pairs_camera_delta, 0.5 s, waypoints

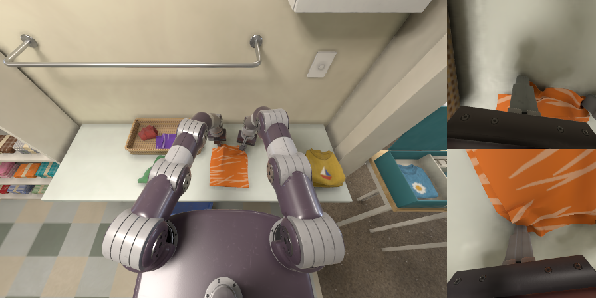R 115 -8 1025, -6 50 86, -98 -21 5, 0. L -25 -31 1039, 8 46 89, 100 2 -9, 0. Base. Head 0 57. Camera 875, 0 -54 -84

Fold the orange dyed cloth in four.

R: position x=-1 y=-3 z=-4 rotation rx=+0.1 ry=-0.3 rz=-0.1 grip=+2 | L: position x=+1 y=-4 z=-5 grip=+2 | base forward=+0 left=+0 turn_left=+0.0
